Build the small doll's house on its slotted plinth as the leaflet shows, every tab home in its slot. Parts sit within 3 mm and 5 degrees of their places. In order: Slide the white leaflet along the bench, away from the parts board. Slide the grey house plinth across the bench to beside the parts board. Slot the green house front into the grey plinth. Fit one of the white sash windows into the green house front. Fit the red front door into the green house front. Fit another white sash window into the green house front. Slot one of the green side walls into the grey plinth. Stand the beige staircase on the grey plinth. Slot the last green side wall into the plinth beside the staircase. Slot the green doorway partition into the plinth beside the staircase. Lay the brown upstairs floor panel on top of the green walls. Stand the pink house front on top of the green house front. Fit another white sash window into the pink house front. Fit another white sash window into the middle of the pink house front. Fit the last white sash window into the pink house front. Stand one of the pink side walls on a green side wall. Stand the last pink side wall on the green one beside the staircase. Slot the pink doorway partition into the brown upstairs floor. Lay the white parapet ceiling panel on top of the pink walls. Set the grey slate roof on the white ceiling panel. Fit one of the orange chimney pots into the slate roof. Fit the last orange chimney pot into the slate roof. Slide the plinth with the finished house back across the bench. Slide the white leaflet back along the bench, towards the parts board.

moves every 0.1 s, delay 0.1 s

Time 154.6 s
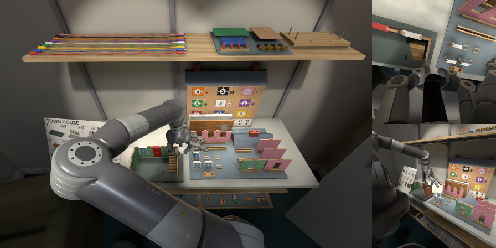C544 R499680389510600502597490523017t500479676i530621660m500519678r470622659e448581304

R536495497500482500500
R539497497500483500500
R541498498500483500500
R542500498500483500500e524482519
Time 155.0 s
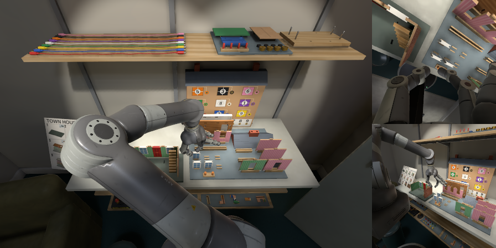C544 R515678388508600505587491548017t500479676i530625657m500519678r470625657e457570309

R543501497499483500500
R543501497500483499500
R544501497500483499500
R544502497500483500500
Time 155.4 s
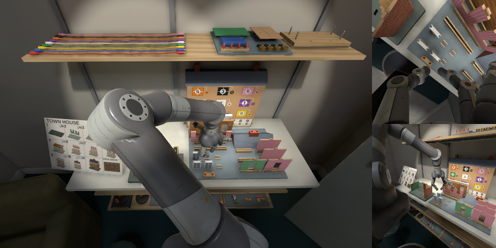C544 R535679386507600506571491570017t500479676i530625657m500519678r470625657e470561319

R544503497500482500500e535487521
R544503497500482499500
R543503497500483499500
R544503497500483500500
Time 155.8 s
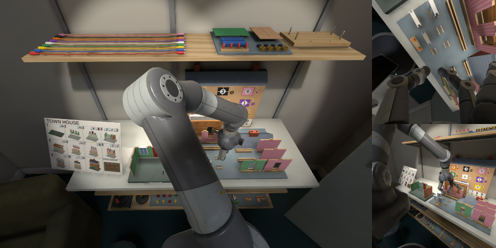C544 R554680385505600507549491587017t500479676i530625657m500519678r470625657e487554328

R545504498500483500500
R544504498500483500500
R543504498500483500500e538500515
R543505499501483500500e537503515
